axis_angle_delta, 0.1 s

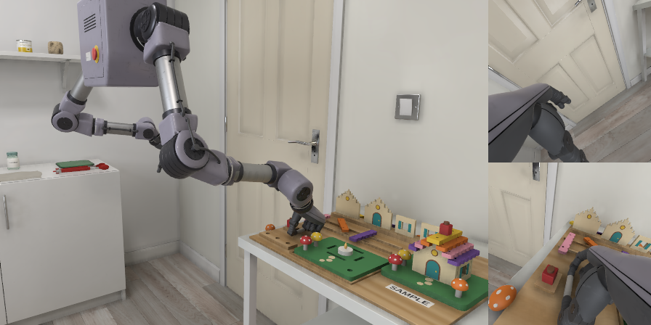R 405 -369 808, -1 35 -94, 100 -3 -2, 20, tips 15 21 108, 23 69 110, 5 44 66, -12 41 58, -27 38 54. L 329 387 892, 0 1 -100, -100 0 0, 96, tips 15 12 123, 26 -105 124, 5 -106 125, -16 -106 122, -40 -102 103. Base. Camera -386 -1149 1237, 58 79 -18, 81 -59 1

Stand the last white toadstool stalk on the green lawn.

right position: 0.0 -0.7 1.7; rotation: 0.00 0.00 -1.00 1.5; gripper: 0.6; thumb: 0.1 0.4 -0.1; index: 0.0 -0.5 -0.1; middle: 0.0 0.0 -0.2; ring: 0.0 0.1 -0.1; little: 0.0 0.1 -0.1
left position: 0.0 0.0 0.0
base: 0.0 0.0 0.0
